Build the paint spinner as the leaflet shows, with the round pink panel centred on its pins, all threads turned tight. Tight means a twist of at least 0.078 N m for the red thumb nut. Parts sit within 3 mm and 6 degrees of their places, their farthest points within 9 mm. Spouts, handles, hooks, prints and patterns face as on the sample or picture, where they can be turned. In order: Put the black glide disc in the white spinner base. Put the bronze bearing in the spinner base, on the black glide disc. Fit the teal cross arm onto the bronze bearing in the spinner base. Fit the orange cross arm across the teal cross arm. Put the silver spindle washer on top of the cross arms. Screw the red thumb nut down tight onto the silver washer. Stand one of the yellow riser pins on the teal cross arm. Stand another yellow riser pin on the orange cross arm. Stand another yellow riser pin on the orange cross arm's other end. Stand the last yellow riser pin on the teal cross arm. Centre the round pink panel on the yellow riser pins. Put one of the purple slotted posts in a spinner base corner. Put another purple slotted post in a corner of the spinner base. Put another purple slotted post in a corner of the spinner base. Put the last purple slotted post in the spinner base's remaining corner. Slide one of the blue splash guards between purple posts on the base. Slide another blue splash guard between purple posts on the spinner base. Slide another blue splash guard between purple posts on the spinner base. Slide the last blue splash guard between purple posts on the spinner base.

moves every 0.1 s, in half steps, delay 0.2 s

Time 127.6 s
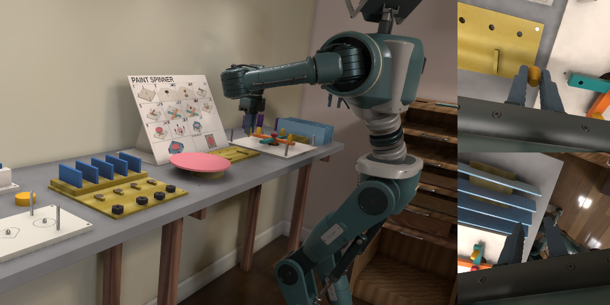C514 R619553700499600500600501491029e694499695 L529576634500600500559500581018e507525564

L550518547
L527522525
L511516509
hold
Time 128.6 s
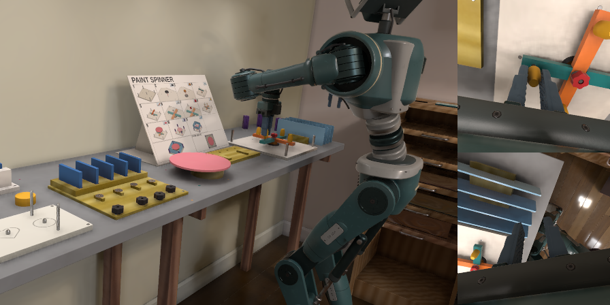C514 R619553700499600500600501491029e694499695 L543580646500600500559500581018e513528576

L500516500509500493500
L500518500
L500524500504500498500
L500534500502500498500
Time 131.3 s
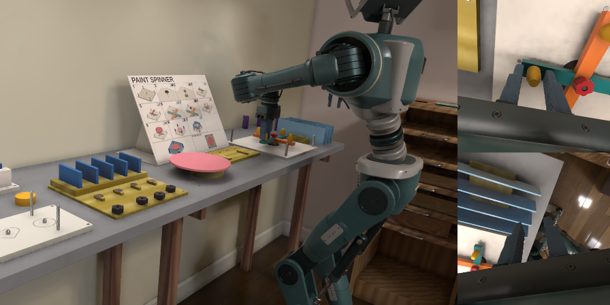C514 R619553700499600500600501491029e694499695 L543583646500600500559500581030e514530576

L497448488
L490428467500498500500
L482426444500496500500
L473440421500494498500
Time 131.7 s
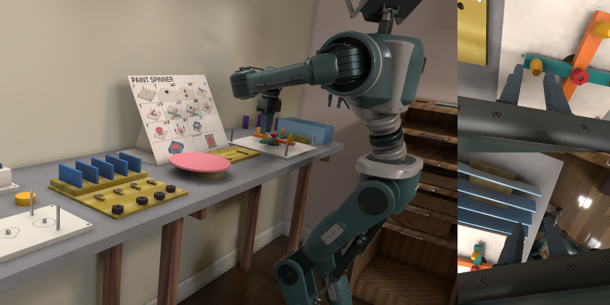C514 R619554700499600499600501491029e694499695 L542573643500600500558500581030e511525574

L469456407500492498500
L467466401498492500500e467462401
L466474399498494500500e474456398
L468478397498494500500
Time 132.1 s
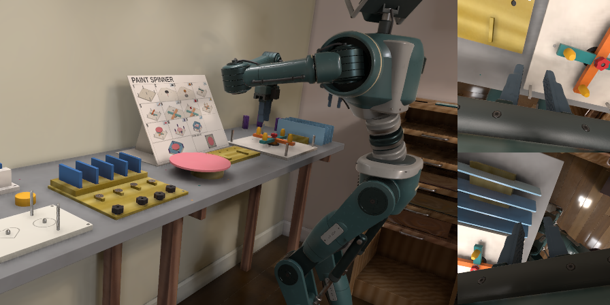C514 R619553700499600499600501491029e694499695 L535562624500600500554500584030e504519556

L468480395500492500500
L466482397500492500500
L466486397498492498500
L464488397498494498500
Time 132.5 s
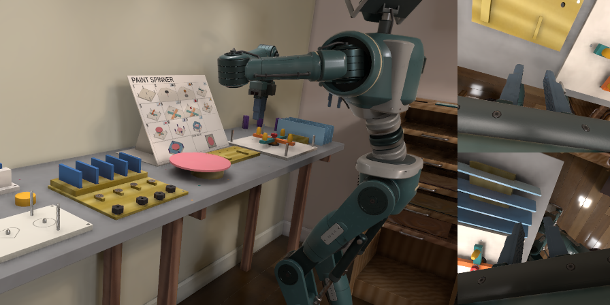C514 R619553700499600499600501491029e694499695 L528557602500600501549499587030e502514531

L464490395498494500500
L466490395498492500500
L466490397500492500500
L466492397500492500500
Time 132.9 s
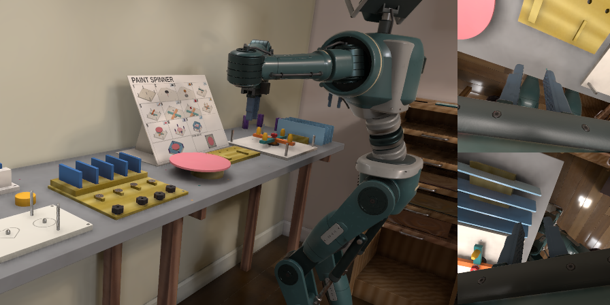C514 R619553700499600499600501491029e694499695 L520554579500600500544500590030e511510504

L466494395500492500500
L466494397498494500500
L470496411498494500500
L478498432
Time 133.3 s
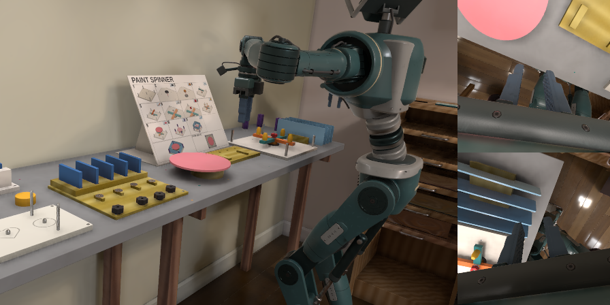C514 R619553700499600499600501491029e694499695 L512553556500600501540499592030e529503482

L487498459500496500500
L494500483
hold
hold
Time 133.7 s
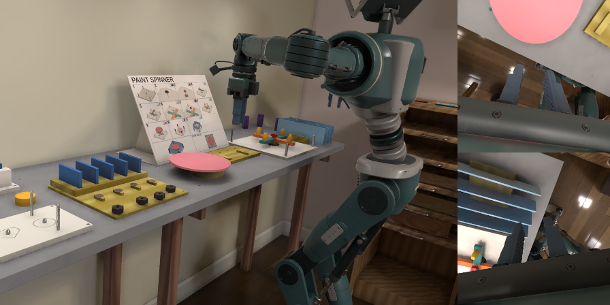C514 R619553700499600500600501491029e694499695 L509553546500600501537499593030e538500476

hold
B496500500
B486500500
L502498500 B472499500
B458498501
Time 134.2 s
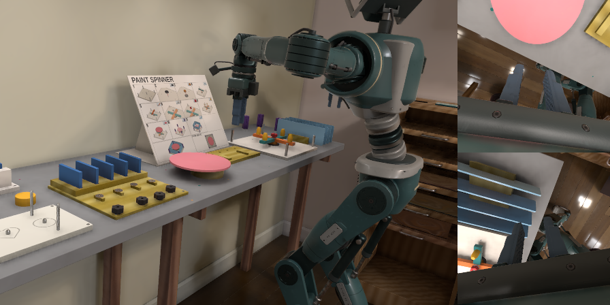C514 R620554699499600499600501491029e696499694 L510553546500600500537499593030e540500475

B448497501
B443497501
B442497501
B445498501
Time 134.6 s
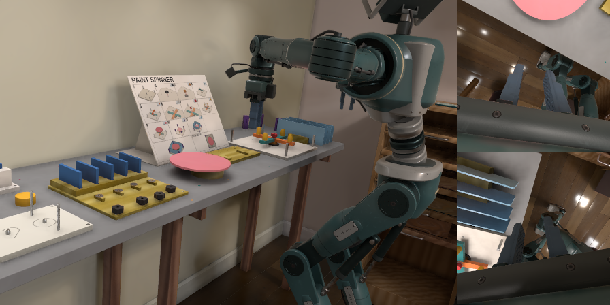C514 R636554689499600499600501491029e714499683 L526553535500600501537499593030e558500463

B452498500
B464498500
B478499500
hold
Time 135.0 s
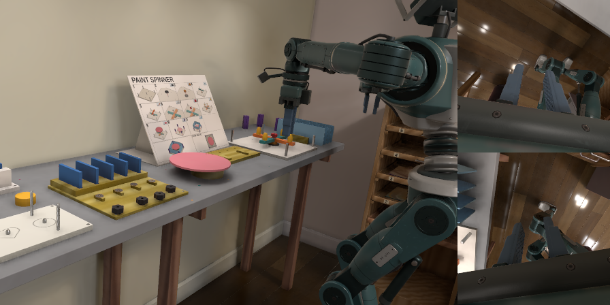C514 R655553676499600500600501491029e732499671 L546552522500600501536499593030e576500451

hold
hold
hold
hold
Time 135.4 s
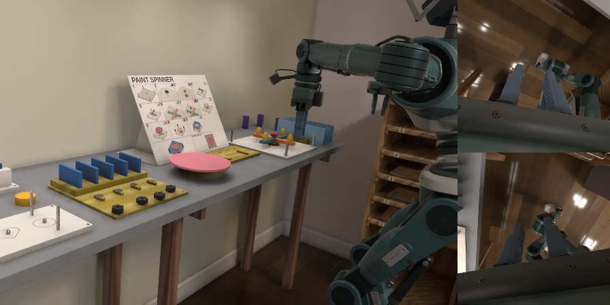C514 R657554674499600500600501491029e733499670 L548553521500600501536499593030e577500450

hold
hold
L503500510506498501500
L506500521514498502500
